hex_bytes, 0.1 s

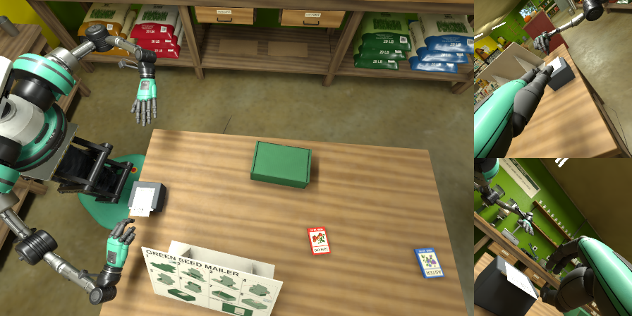R -423 873 123, 27 52 81, 4 -85 53, 28, tips 15 25 124, 24 68 125, 6 68 126, -10 40 66, -22 39 60. L -412 837 601, -1 96 -28, 3 29 96, 28, tips 55 -104 75, 27 -143 97, 4 -151 106, -18 -145 97, -40 -123 85. Base. Camera 1778, -4 91 41, 100 4 0

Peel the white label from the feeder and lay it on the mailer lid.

81A7A7888800800800B4F800800800800800800800800800800800800800800800800800800800800800B53800800800800800800800800800800800800800800800800800800
